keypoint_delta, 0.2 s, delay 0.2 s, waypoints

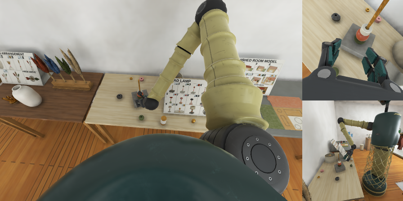R -71 772 541, -31 74 59, 88 0 47, 70. Base. Head -30 55. Camera 917, 0 82 57, 100 0 0

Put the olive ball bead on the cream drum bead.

R499526464500506486497505493 B500500500 E501500
